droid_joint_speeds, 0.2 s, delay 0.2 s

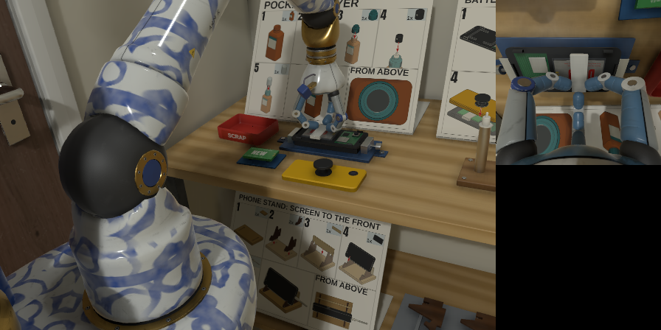R joints -4 49 -2 74 2 57 -61, 625 29 34, -1 0 -100, 45 89 0, 19, tips 0 -20 132, 16 10 131, -12 7 131. Torso joints 439. Camera -217 -386 459, 71 53 -47, 55 -83 -12

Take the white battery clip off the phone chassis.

[0.00, -0.03, 0.00, -0.01, 0.00, 0.04, 0.00, 0.97, 0.000, 0.000, 0.000, 0.000, 0.000, 0.000, 0.000, 0.000, 0.000, 0.000]
